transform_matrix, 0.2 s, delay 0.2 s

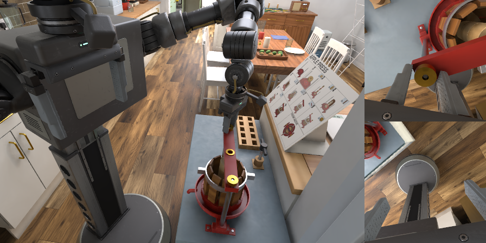R 341 -183 1316, 0 0 -100, 0 -100 0, 110. L 439 254 1039, 0 0 -100, -15 -99 0, 38. Base. Camera 607 -345 1502, -42 68 -60, 85 53 1
right matrix: 1.000 0.000 0.002 0.341 0.000 -1.000 0.002 -0.183 0.002 -0.002 -1.000 1.316; gripper: 0.110
left matrix: 0.988 -0.152 0.001 0.439 -0.152 -0.988 0.001 0.254 0.001 -0.001 -1.000 1.039; gripper: 0.038
base: 0.000 0.000 0.000

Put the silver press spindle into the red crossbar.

left matrix: 0.991 -0.130 0.001 0.439 -0.130 -0.991 0.001 0.255 0.001 -0.001 -1.000 1.055; gripper: 0.048
base: 0.000 0.000 0.001
